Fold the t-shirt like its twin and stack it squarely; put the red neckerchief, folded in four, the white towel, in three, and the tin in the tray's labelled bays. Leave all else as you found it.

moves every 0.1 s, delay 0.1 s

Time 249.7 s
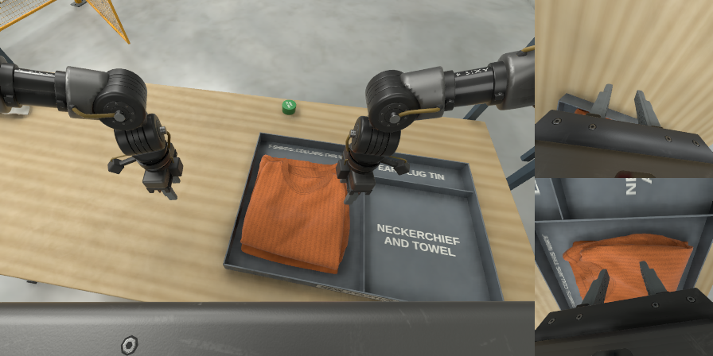C558 R553653332500600500500500400053e605554323 L440653333500600501497499600040e390553318 E500558

L499500499500499500500 B500500568
R499500500 B500500571
B500500573
B500500578
B500500579
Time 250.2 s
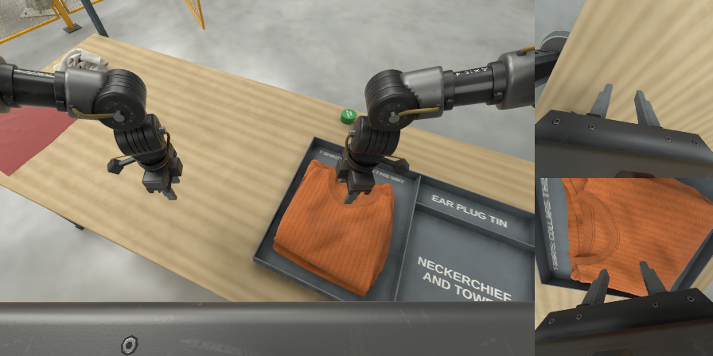C558 R553653332500600500501500400053e602554326 L440653333500600500496500600040e387553315 E500558

B500500582
B500500583
B500500584
B500500583
B500500584
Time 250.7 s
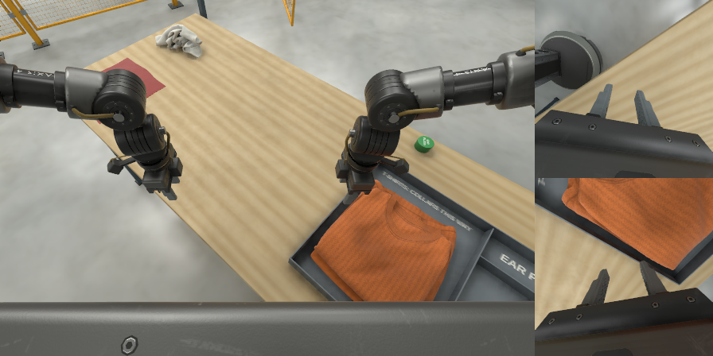C558 R553653332500600500500500400053e602554326 L440653333500600500496500600040e387553314 E500558

B500500583
B500500581
B500500579
B500500578
B500500576
